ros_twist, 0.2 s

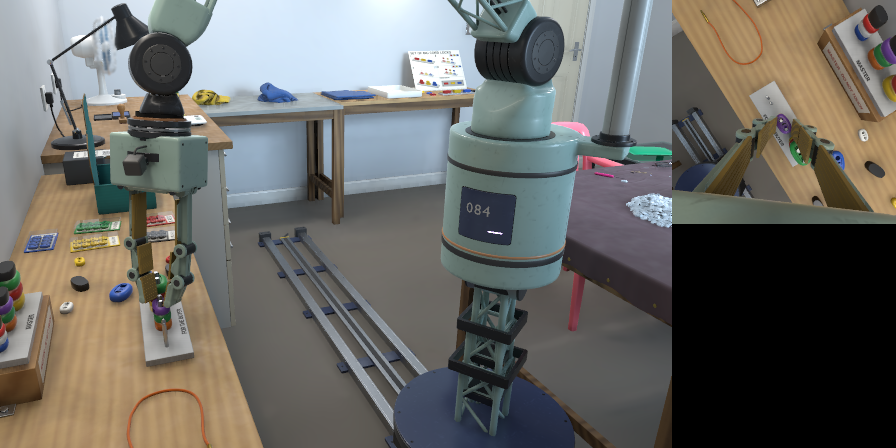R 811 -274 74, 16 4 -99, 28 -96 1, 45. Base. Camera 1313 403 485, -77 -53 -35, -57 82 0

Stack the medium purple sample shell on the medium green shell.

twist: {linear: {x: 0.002, y: -0.003, z: 0.090}, angular: {x: 0.00, y: 0.00, z: 0.00}}
gripper: {position: 0.042}
cmd_vel: {linear: {x: 0.000, y: 0.000}, angular: {z: 0.00}}
